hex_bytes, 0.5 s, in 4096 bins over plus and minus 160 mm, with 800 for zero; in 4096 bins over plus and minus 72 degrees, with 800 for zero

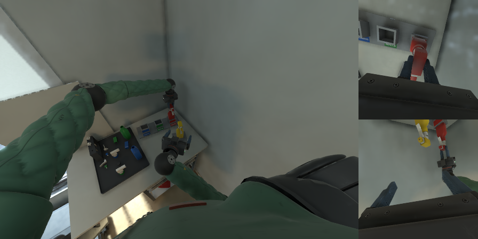R 2 552 369, 28 36 89, -95 0 30, 110. L -71 690 754, 0 100 1, 90 0 44, 25. Base. Camera 900, 0 75 66, 100 0 0

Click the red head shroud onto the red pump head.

8008027F28008008000007F57FA88F800800800D3A800800800
